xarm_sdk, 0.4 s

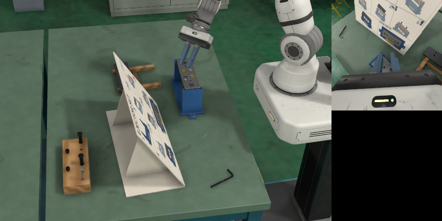R 411 -146 1034, 47 50 -72, 73 -69 0, 19. Base. Camera 807 1393 2195, -16 -74 -66, -98 20 1
arm.set_servo_cartesian([411.1, -145.8, 1033.6, -179.7, -43.8, 46.4])
arm.set_gripper_position(147)
base.move(0.0, 0.0, 0.0)

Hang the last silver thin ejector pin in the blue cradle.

arm.set_servo_cartesian([479.8, -94.1, 1089.2, -179.7, -44.0, 52.2])
arm.set_gripper_position(217)
base.move(-0.1, 0.0, 0.0)
